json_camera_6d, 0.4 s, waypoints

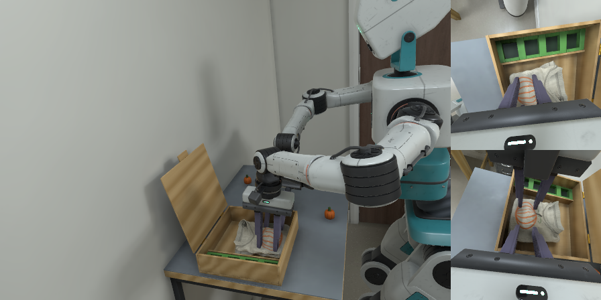R 147 228 986, -17 97 -18, -93 -10 34, 35. L 119 264 911, 4 92 38, -93 -10 35, 35. Base. Camera 609, -14 -93 -34
{"right": {"position": [0.147, 0.228, 0.986], "rotation": [-0.315, -0.226, -0.922, -0.933, -0.103, 0.344], "gripper": 0.035}, "left": {"position": [0.119, 0.264, 0.911], "rotation": [-0.359, 0.370, -0.857, -0.932, -0.103, 0.347], "gripper": 0.035}, "base": [0.000, 0.000, 0.000]}

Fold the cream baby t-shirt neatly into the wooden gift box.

{"right": {"position": [0.147, 0.230, 0.987], "rotation": [-0.315, -0.225, -0.922, -0.933, -0.103, 0.344], "gripper": 0.035}, "left": {"position": [0.119, 0.266, 0.912], "rotation": [-0.360, 0.362, -0.860, -0.932, -0.089, 0.352], "gripper": 0.035}, "base": [0.000, 0.000, 0.000]}
